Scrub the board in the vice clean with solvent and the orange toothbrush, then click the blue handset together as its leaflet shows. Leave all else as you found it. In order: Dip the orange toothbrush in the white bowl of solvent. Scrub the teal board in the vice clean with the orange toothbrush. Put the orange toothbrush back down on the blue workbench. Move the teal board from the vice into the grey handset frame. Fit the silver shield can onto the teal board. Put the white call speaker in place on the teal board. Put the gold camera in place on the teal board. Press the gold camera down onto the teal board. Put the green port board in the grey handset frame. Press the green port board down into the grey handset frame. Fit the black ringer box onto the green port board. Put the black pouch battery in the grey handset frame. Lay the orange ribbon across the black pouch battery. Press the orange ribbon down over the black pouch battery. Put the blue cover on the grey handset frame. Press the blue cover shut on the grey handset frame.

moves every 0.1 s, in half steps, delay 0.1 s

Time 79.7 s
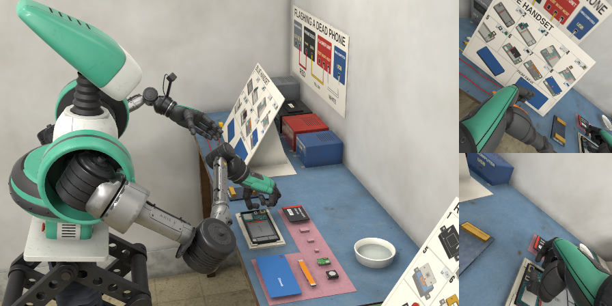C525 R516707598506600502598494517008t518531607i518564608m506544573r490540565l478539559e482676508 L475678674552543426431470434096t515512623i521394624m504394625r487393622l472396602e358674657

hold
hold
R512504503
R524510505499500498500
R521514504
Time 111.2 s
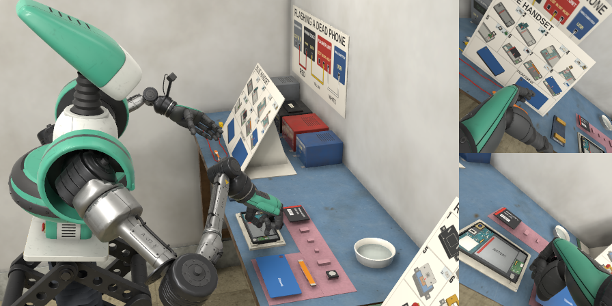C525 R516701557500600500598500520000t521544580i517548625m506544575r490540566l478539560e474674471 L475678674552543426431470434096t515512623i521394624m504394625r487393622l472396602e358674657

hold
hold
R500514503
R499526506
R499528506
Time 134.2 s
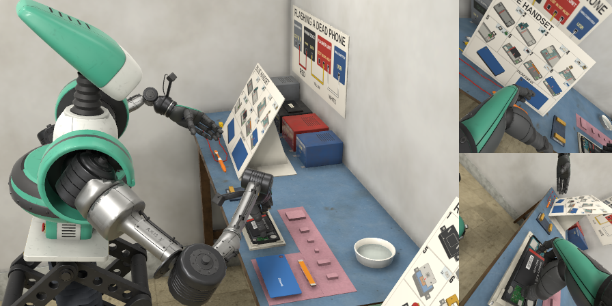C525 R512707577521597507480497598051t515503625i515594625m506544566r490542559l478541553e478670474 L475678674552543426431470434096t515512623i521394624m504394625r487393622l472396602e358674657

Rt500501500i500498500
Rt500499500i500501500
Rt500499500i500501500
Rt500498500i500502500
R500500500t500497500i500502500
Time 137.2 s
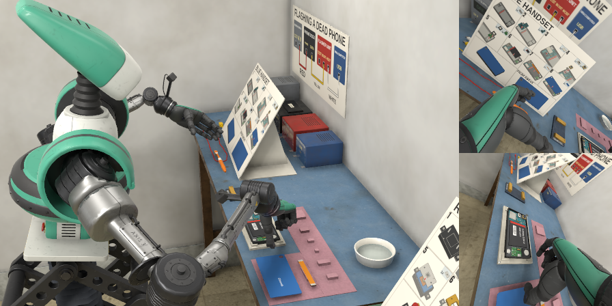C525 R523704554513599500538495592040t515509617i516583616m506544574r490540566l479539560e469664458 L475678674552543426431470434096t515512623i521394624m504394625r487393622l472396602e358674657

R522504453501536504500t500510497i501492499m500500498r500501498l500500498
R521504454501536504500t500502496i500499497m501500500r500501500l500499500
R522504456502534506500t500502496i500498496m500500501l500500501
R522504456500534507500m500500501r500500501l500500501
R522504453499536506500t501502498i501497499
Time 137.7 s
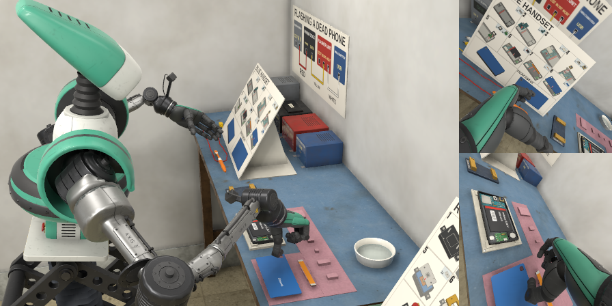C525 R529705541507600498566497575029t516517609i516577609m507544574r490541566l479539559e465662453 L475678674552543426431470434096t515512623i521394624m504394625r487393622l472396602e358674657

R522504453501536504500t501505499i501495500
R521506454501534504500t501506498i501494498m500500499r500500499l501500499
R522504456502532506500t501513496i502488495m500500497r500500497l501500497
R522504456502532506500t500502500i500496500m500500501r500499500l501500500
R522504453499532506500i500497502m500500501l500500501
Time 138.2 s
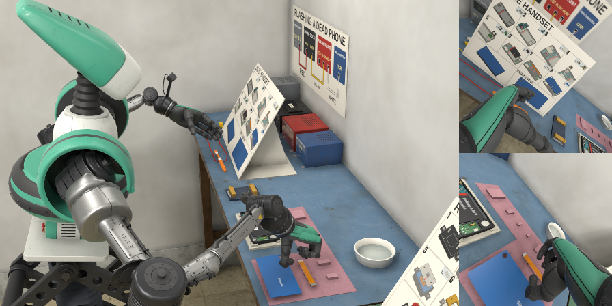C525 R535706529501600498587500550018t517524605i517569606m506544573r490541565l479539559e462661450 L475678674552543426431470434096t515512623i521394624m504394625r487393622l472396602e358674657

R522504453499532506500t501499502i500498503r500500502
R521504454501532504500
R520506457501530504500t500504500
R512502473500518503500t500503499i500498499
Rt500505499i501495498m500500498r500500498l500500498
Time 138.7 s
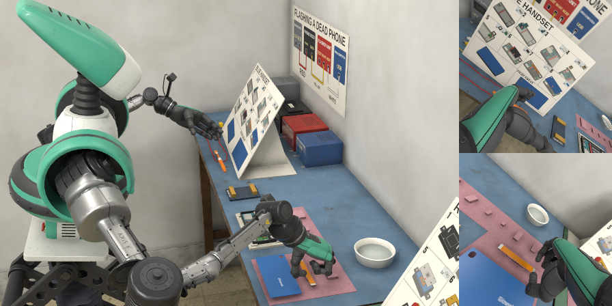C525 R540708517495600499597505522013t518526606i518564608m506544574r490540566l479539560e461660449 L475678674552543426431470434096t515512623i521394624m504394625r487393622l472396602e358674657

R500498500t500501500i499500500m500500501r499500500l501500500
Rt500501500i500499500m500500501r499500500l501500500
Rt500500501i499502501m500500501r500500501l500500501
hold
hold
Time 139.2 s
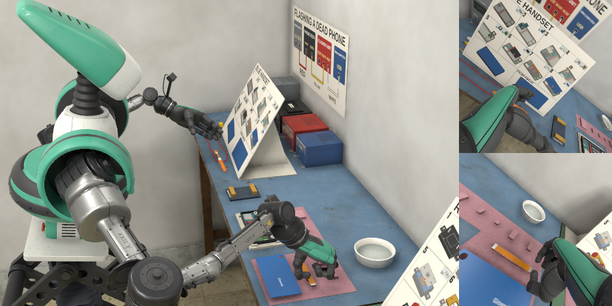C525 R541708516495600499598505520008t517530606i518563607m506543574r490540566l479539559e461660449 L475678674552543426431470434096t515512623i521394624m504394625r487393622l472396602e358674657

R500500503i500501500
hold
hold
hold
R497512500
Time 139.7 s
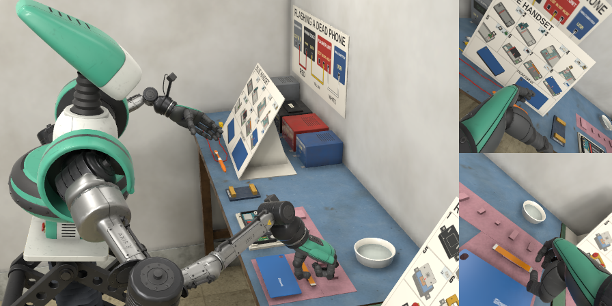C525 R541708516495600499598505520009t517530607i518564608m506544574r490540566l478539560e461660449 L475678674552543426431470434096t515512623i521394624m504394625r487393622l472396602e358674657

R497524500e499500498
R498526501
R500520500
R500512500
R500504500
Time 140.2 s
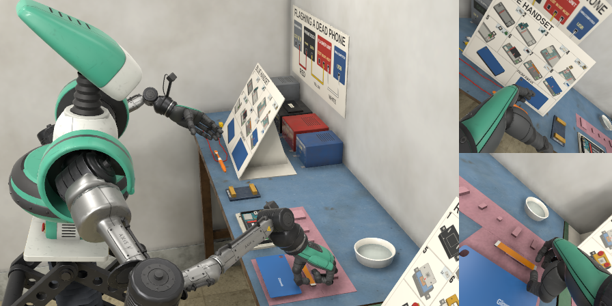C525 R541713516495600498598505520009t517530607i518564608m506544574r490540566l478539560e461661449 L475678674552543426431470434096t515512623i521394624m504394625r487393622l472396602e358674657

hold
Rt500503500i500497500
Rt500505500i500495500
hold
Ri501495500
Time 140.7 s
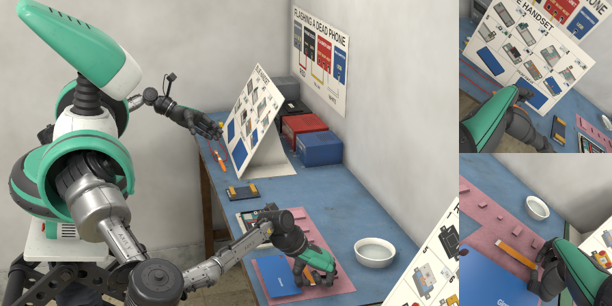C525 R541713516495600499598505520005t517532607i518562608m506543574r490540566l478539560e461661449 L475678674552543426431470434096t515512623i521394624m504394625r487393622l472396602e358674657

Ri501495500
Ri500497500
Rt500500498i500499498m500500499r500500499l500500499
Rm500500497r500500497l500501498
Rt501503498i501497498l501500497
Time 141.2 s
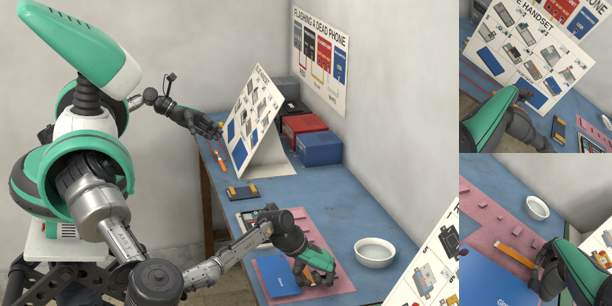C525 R541713516495600499598505520002t517534607i518558608m506543574r490540566l478539559e461661449 L475678674552543426431470434096t515512623i521394624m504394625r487393622l472396602e358674657

Ri501497500m500500497r500500497l501500497
Ri500497500m500500497r500501498l501500498
Rt500502499r500501498
hold
R500498500
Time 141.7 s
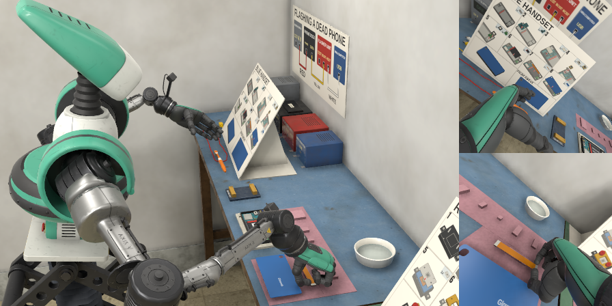C525 R541713516495600499598505520002t518534606i518558608m506544569r490541562l479540556e461661449 L475678674552543426431470434096t515512623i521394624m504394625r487393622l472396602e358674657

R500492500
R498484501
R497474502
R496468508
R488476527501500502500
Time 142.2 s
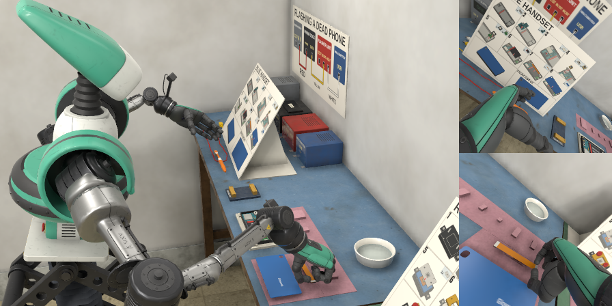C525 R541711516495600499598505520002t518534606i518558608m506544569r490541561l479540556e461660449 L475678674552543426431470434096t515512623i521394624m504394625r487393622l472396602e358674657

R474486549
R464494572
R456498588
R452500596
R452500599e534534555
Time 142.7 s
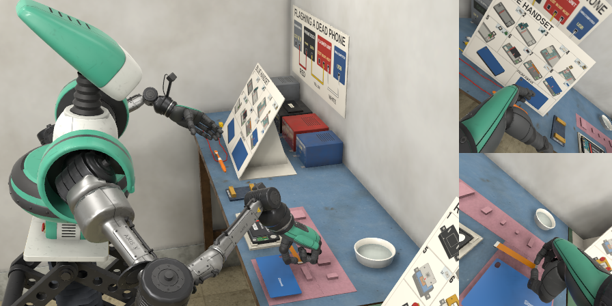C525 R533707531494600499598506520002t518534606i518558608m506544569r490541561l479540556e466665455 L475678674552543426431470434096t515512623i521394624m504394625r487393622l472396602e358674657

R453500598e536532561
R452498596e533532568
R452500596e530532573
R456500591e524528572
R468512564e514522552
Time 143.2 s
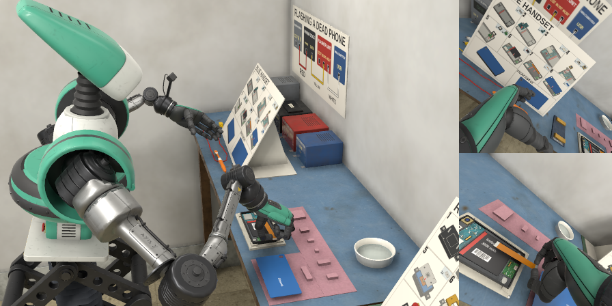C525 R520707557495600499598506520002t518534606i518558608m506544569r490541561l479540556e474674472 L475678674552543426431470434096t515512623i521394624m504394625r487393622l472396602e358674657

R482520533
R494516512
R497504502503500500500
hold
R500500500
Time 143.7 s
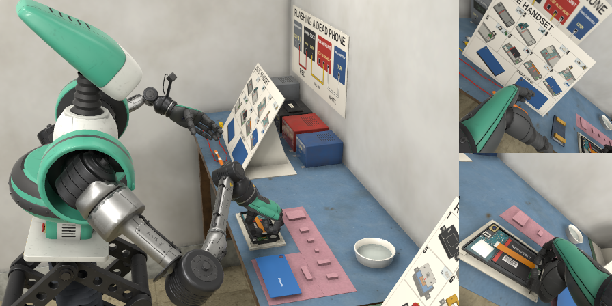C525 R515710566494600499598506520002t518534606i518558608m506543569r490541561l479540556e476677480 L475678674552543426431470434096t515512623i521394624m504394625r487393622l472396602e358674657

hold
R499502498502504496500
R496502498505506494500t500502500i501497498
R496504498504504495500
R499506498
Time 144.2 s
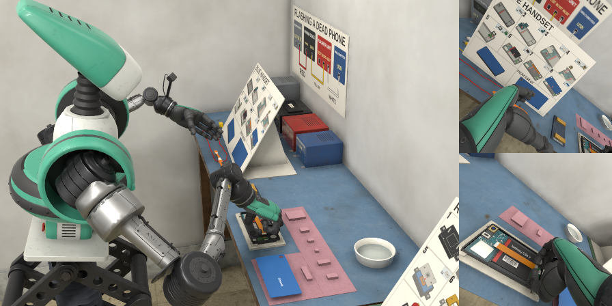C525 R515710566497600502598503518002t518534606i518557608m506543569r490541561l479540556e475678479 L475678674552543426431470434096t515512623i521394624m504394625r487393622l472396602e358674657

hold
hold
hold
R503498500496504505500
R503498500494506509500
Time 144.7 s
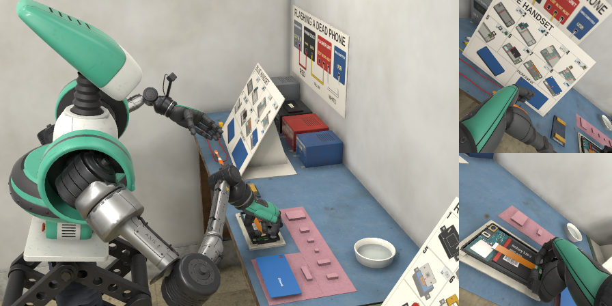C525 R515711566498600502598502517002t518533607i519557608m506543569r490541561l479540556e474678478 L475678674552543426431470434096t515512623i521394624m504394625r487393622l472396602e358674657

R504498502494506512500
R503498500494506512500
R503500500495504506500
hold
R500500500
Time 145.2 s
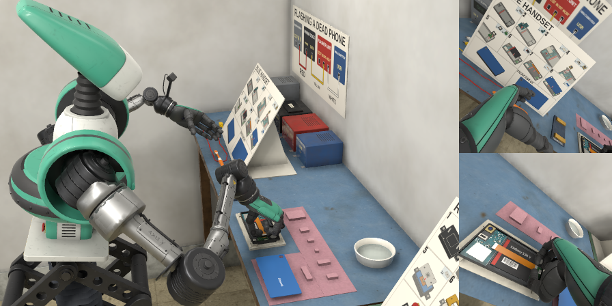C525 R515711566489599497599511512002t518533607i519557608m506543569r490541561l479540556e477678483 L475678674552543426431470434096t515512623i521394624m504394625r487393622l472396602e358674657

hold
hold
Rt500501499i500499499
Rt501500500i500499500
Rt500499500i500501500
